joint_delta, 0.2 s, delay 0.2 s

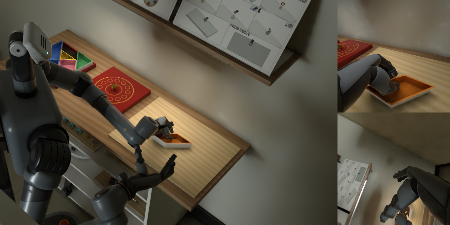R joints -30 18 54 140 -77 62 -113, 354 -317 406, 53 84 13, 82 -48 -31, 96, tips 17 -13 122, 29 106 123, 6 107 125, -18 107 121. L joints 46 21 -71 85 4 -93 153, 625 28 37, 51 -21 -84, -36 -93 1, 20, tips 17 -29 124, 25 -65 125, 6 -65 124, -13 -40 65. Torso joints 660. Base. Camera -78 -1035 1399, 39 61 -69, 89 -44 12

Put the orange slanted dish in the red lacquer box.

R501501500499499500501500 L500498496496496501503488t500494500i499507500m500506501r500500502 B500500500
